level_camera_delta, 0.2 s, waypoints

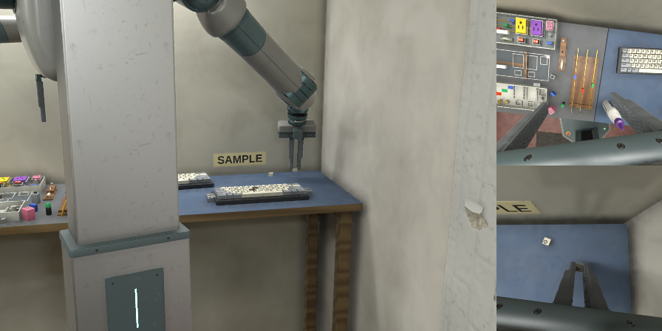R 169 482 1989, -1 97 24, 100 -1 5, 15. L -547 262 1703, 0 100 0, 89 0 45, 128. Base. Camera 1334, 0 24 97, 100 0 0

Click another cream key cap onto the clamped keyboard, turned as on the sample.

R473481459500529501494 L500500499500500500500 B500500500
